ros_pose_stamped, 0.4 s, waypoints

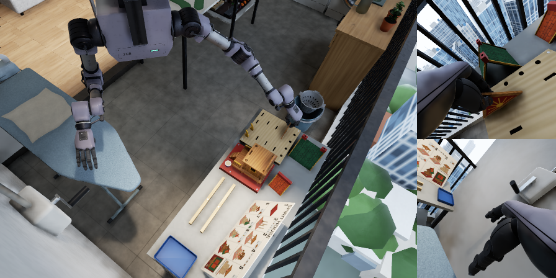R 419 -301 260, 39 -10 -91, 92 9 39, 96, tips 15 -12 123, 26 105 124, 5 106 125, -16 106 122, -40 102 103. L 337 765 84, 0 0 -100, -76 -65 -1, 0, tips 14 -39 124, 21 -54 125, 5 -54 125, -11 -40 61, -27 -38 56. Base. Camera 1077 -4 1381, -49 18 -85, 25 97 6
right_pose: {position: {x: 0.4187, y: -0.3015, z: 0.2603}, orientation: {x: 0.667, y: 0.715, z: 0.100, w: 0.182}}
right_gripper: {position: 0.0960}
right_thumb: {thumb_x: 0.0150, thumb_y: -0.0121, thumb_z: 0.1231}
right_index: {index_x: 0.0259, index_y: 0.1055, index_z: 0.1244}
right_middle: {middle_x: 0.0050, middle_y: 0.1064, middle_z: 0.1253}
right_ring: {ring_x: -0.0161, ring_y: 0.1062, ring_z: 0.1217}
right_little: {little_x: -0.0397, little_y: 0.1021, little_z: 0.1032}
left_pose: {position: {x: 0.3373, y: 0.7655, z: 0.0844}, orientation: {x: -0.907, y: 0.421, z: -0.001, w: 0.003}}
left_gripper: {position: 0.0000}
left_thumb: {thumb_x: 0.0144, thumb_y: -0.0393, thumb_z: 0.1236}
left_index: {index_x: 0.0211, index_y: -0.0544, index_z: 0.1251}
left_middle: {middle_x: 0.0050, middle_y: -0.0541, middle_z: 0.1247}
left_ring: {ring_x: -0.0114, ring_y: -0.0405, ring_z: 0.0614}
left_little: {little_x: -0.0271, little_y: -0.0376, little_z: 0.0558}
base: {forward: 0.0000, left: 0.0000, turn_left: 0.000}

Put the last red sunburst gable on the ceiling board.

right_pose: {position: {x: 0.4183, y: -0.3011, z: 0.2599}, orientation: {x: 0.667, y: 0.715, z: 0.100, w: 0.182}}
right_thumb: {thumb_x: 0.0150, thumb_y: -0.0120, thumb_z: 0.1231}
right_index: {index_x: 0.0259, index_y: 0.1054, index_z: 0.1244}
right_middle: {middle_x: 0.0050, middle_y: 0.1063, middle_z: 0.1253}
right_ring: {ring_x: -0.0161, ring_y: 0.1062, ring_z: 0.1218}
right_little: {little_x: -0.0397, little_y: 0.1020, little_z: 0.1032}
left_pose: {position: {x: 0.3572, y: 0.7443, z: 0.1480}, orientation: {x: -0.905, y: 0.425, z: -0.001, w: 0.003}}
left_thumb: {thumb_x: 0.0186, thumb_y: -0.0681, thumb_z: 0.1091}
left_index: {index_x: 0.0201, index_y: -0.0384, index_z: 0.1181}
left_middle: {middle_x: 0.0050, middle_y: -0.0418, middle_z: 0.1179}
left_ring: {ring_x: -0.0115, ring_y: -0.0415, ring_z: 0.0567}
left_little: {little_x: -0.0271, little_y: -0.0386, little_z: 0.0524}
base: {forward: 0.0001, left: 0.0000, turn_left: 0.000}
